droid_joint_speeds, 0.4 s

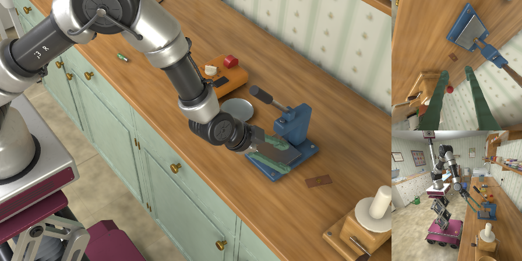R joints 39 45 -4 111 137 26 -127, 575 -384 149, 66 -24 -71, 60 74 31, 43. Torso joints 338. Camera -10 -835 1062, 39 54 -75, 79 -61 -3

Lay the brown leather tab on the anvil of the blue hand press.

[-0.26, 0.56, -0.16, -0.69, -0.08, -0.17, -0.32, 0.55, -0.001]
